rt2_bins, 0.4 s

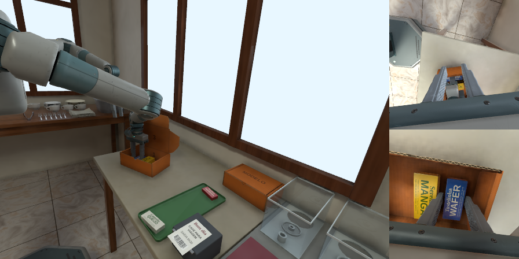R 582 19 21, 0 0 -100, -28 96 0, 53. L 558 202 257, 3 -14 -99, 96 27 -1, 35. Base. Camera 72 -896 556, 70 64 -31, 69 -72 7

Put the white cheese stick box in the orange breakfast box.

0 128 128 161 128 128 128 150 128 128 128 128 128 128 185 128 128 128
